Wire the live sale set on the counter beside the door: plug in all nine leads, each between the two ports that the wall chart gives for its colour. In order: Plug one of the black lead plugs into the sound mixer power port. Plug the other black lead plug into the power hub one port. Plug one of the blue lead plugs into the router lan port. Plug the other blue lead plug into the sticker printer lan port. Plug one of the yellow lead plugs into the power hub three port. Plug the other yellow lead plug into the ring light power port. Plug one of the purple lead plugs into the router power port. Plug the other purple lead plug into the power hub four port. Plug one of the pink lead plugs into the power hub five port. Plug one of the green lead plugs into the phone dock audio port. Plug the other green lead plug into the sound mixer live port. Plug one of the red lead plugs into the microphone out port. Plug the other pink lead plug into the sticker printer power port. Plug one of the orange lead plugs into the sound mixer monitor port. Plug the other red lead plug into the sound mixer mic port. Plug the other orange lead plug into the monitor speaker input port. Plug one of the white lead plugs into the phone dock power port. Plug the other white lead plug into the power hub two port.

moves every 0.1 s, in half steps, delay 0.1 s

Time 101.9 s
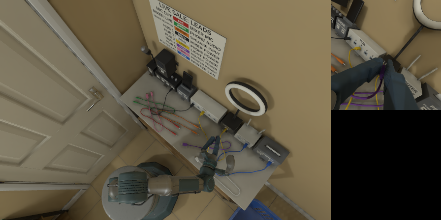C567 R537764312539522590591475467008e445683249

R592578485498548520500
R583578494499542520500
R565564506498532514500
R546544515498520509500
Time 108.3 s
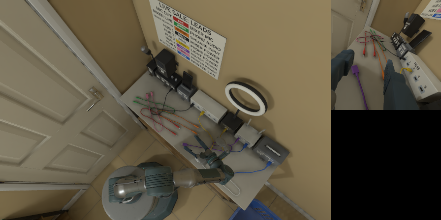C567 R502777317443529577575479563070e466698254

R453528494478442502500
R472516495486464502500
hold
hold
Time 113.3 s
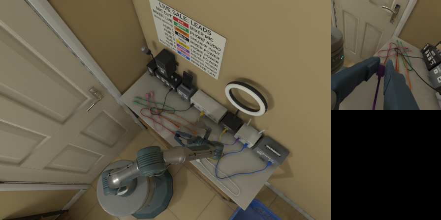C567 R476780326419536546546490588015e455700275

hold
hold
hold
hold
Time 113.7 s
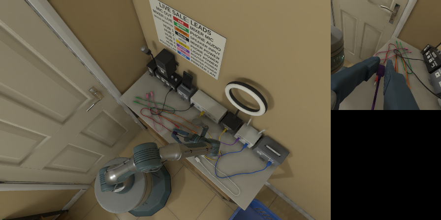C567 R473780328419536547546490588015e452700278

hold
hold
R507480505509520496500
R519464512519542494500
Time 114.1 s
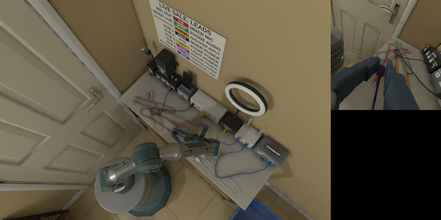C567 R473780328419536547546490588015e452700278

R527460513521556493500
R534470516522562498500
R540478518520564500500
R547484516516564500500
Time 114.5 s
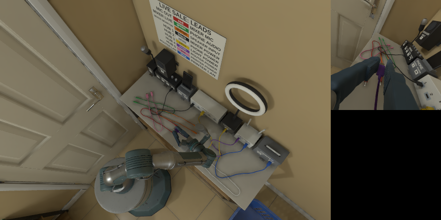C567 R479773331442530576573477564015e445693270

R548490517511562501500
R548494515509560502500
R551498515505558502500
R552502513503554503500
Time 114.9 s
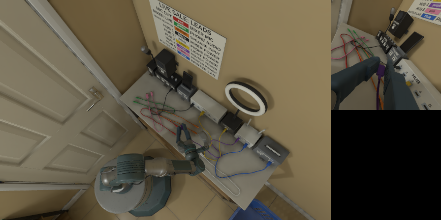C567 R489771335481520596593473524015e438688266

R552508514500552504500
R551512513499550506500
R549514513497546505500
R550516513496544507500
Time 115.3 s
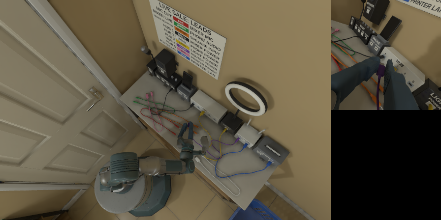C567 R500773338517519597596476488015e433685267

R550518513494542508500
R547520514494540508500
R546520515494538511500
R546522515493536511500
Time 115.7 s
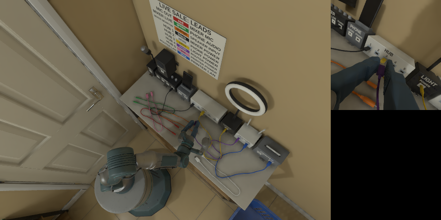C567 R511777341544523587590481460015e431684271

R543522514495536512500
R538522515494534512500
R533520517496530513500
R528516519497524511500
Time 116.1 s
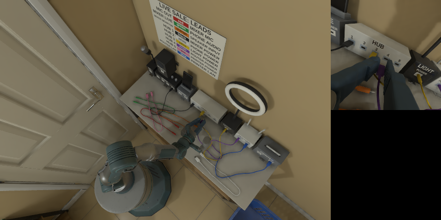C567 R521782344562531572578486439015e430685277

R516510513499514507500
hold
hold
hold
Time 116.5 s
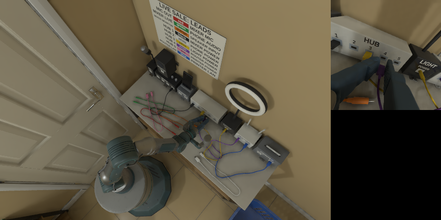C567 R525785347568535565572490431015e431685281

R504494507497500502500
R508492514493500504500
R509492516
R507494512
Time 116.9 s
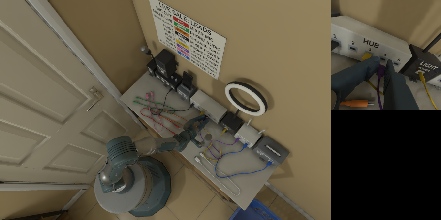C567 R526784348567538564572489431015e430685281

R507496508
R506496506
R506498506
R504496507502500499500
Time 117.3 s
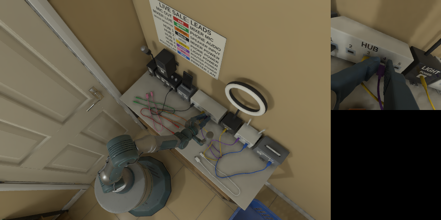C567 R528784350567539564572489431015e431686282

R504494507506500494500
R504494507510500490500
hold
R505492504504500495500
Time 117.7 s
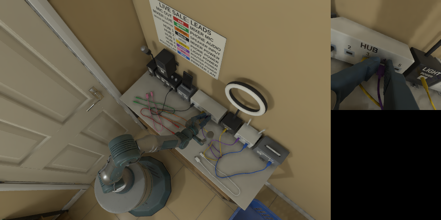C567 R529784351568535565571489431015e433687283

hold
hold
R503490505515500485500
R503488505526500475500
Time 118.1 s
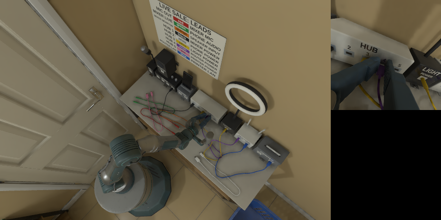C567 R529784351568533565571489431015e433687283

R505490506522500481500
R508490510
R511490513500500500500
R514492516495502504500
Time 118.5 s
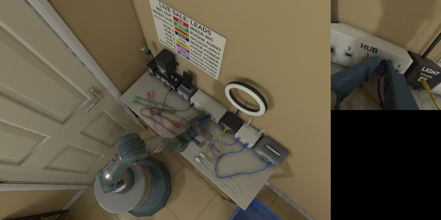C567 R529784351570519568571490430015e438691285

R511494513
hold
hold
R504494505
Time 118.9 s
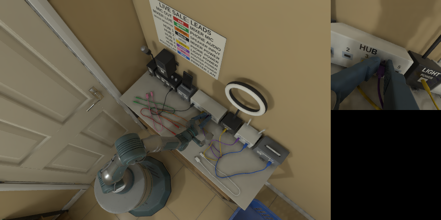C567 R529784352571522567570490430015e438691285

R498492501
R497492499
hold
hold
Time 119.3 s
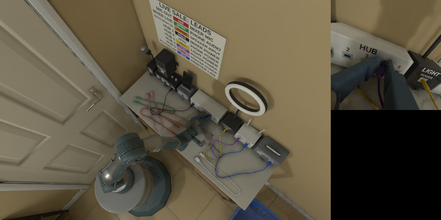C567 R529784352571522567570490429015e437690285

R499494498500498500510
R499492498500498500505
R496484495
R489476494
R486464486
